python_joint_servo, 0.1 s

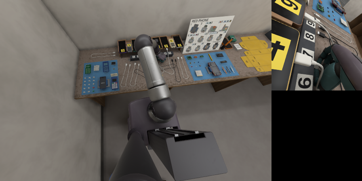R joints -9 78 -34 64 -3 53 109, 609 -199 -5, 0 0 -100, -33 -94 0, 4, tips 18 33 106, 18 60 107, 6 43 74, -10 40 66, -21 40 59. Torso joints 733. Base. Camera -2 146 793, 36 -5 -93, -13 -99 0
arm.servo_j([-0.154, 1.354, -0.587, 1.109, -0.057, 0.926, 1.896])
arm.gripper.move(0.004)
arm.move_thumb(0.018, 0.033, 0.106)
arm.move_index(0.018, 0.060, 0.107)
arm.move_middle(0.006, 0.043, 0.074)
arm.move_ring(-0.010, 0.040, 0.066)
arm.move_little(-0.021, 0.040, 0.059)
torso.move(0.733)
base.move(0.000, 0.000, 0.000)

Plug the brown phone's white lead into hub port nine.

arm.servo_j([-0.153, 1.358, -0.583, 1.107, -0.055, 0.925, 1.895])
arm.gripper.move(0.000)
arm.move_thumb(0.018, 0.044, 0.100)
arm.move_index(0.020, 0.049, 0.101)
arm.move_middle(0.006, 0.043, 0.071)
arm.move_ring(-0.010, 0.040, 0.063)
arm.move_little(-0.021, 0.040, 0.056)
